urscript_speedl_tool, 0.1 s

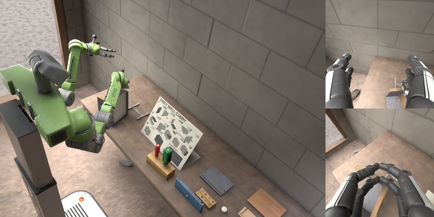R -171 1279 1617, 6 73 68, 100 0 -8, 0, tips 18 -7 146, 18 6 146, -18 7 146, -18 -6 146. L -298 1049 1694, 57 42 70, 78 0 -63, 126, tips 18 74 147, 18 -74 147, -18 -74 147, -18 74 147. Base. Camera 2340, 6 67 74, 100 -8 0

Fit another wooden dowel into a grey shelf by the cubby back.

speedl(in_tool([0.003, -0.001, -0.038, 0.16, 0.05, -0.09]), a=5) # right
rq_move(255) # right
set_thumb([0.000, 0.000, 0.000]) # right
set_index([0.000, 0.000, 0.000]) # right
set_middle([0.000, 0.000, 0.000]) # right
set_ring([0.000, 0.000, 0.000]) # right
speedl(in_tool([-0.078, -0.017, 0.033, 0.01, -0.18, 0.01]), a=5) # left
rq_move(1) # left
set_thumb([0.000, -0.052, 0.000]) # left
set_index([0.000, 0.049, -0.001]) # left
set_middle([0.000, 0.049, -0.001]) # left
set_ring([0.000, -0.049, -0.001]) # left
set_base([0.000, 0.000, 0.00])
